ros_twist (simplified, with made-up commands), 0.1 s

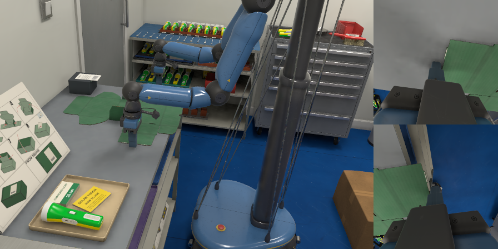R 546 -234 12, 0 1 -100, 13 -99 -1, 0. L 472 368 12, 0 0 -100, 12 -99 0, 0. Base. Camera 59 1460 744, 16 -86 -48, -97 -22 7

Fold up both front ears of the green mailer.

right_twist: {linear: {x: -0.006, y: 0.037, z: -0.002}, angular: {x: 0.00, y: 0.00, z: 0.00}}
right_gripper: {position: 0.000}
left_twist: {linear: {x: 0.000, y: -0.037, z: -0.003}, angular: {x: 0.00, y: 0.00, z: 0.00}}
left_gripper: {position: 0.000}
cmd_vel: {linear: {x: 0.000, y: 0.000}, angular: {z: 0.00}}
